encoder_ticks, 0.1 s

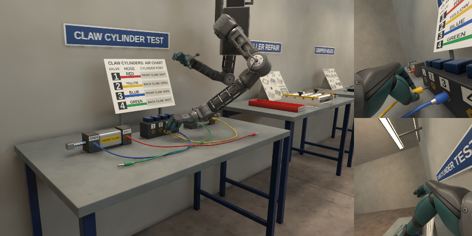R joints -1 15 -34 126 80 -49 -12, 300 118 395, -34 85 -41, 60 53 60, 96, tips 15 -12 123, 21 106 124, 4 106 125, -13 107 122. L joints -50 30 6 98 93 33 -20, 283 517 47, 62 8 -78, -51 -72 -48, 4, tips 17 -33 124, 16 -58 126, 7 -45 63, -10 -43 55. Torso joints 538. Base. Camera -112 1824 413, 25 -94 -21, -97 -26 1
2042,2214,1659,3480,2959,1493,1909,96,15,-12,123,21,106,124,4,106,125,-13,107,122,1482,2394,2114,3163,3103,2423,1821,4,17,-33,124,16,-58,126,7,-45,63,-10,-43,55,538,0,0,2048

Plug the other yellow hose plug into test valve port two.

2042,2214,1659,3480,2959,1493,1909,96,15,-12,123,21,106,124,4,106,125,-13,107,122,1489,2389,2114,3166,3113,2420,1801,0,17,-48,120,18,-44,120,7,-45,63,-10,-42,56,538,0,0,2048
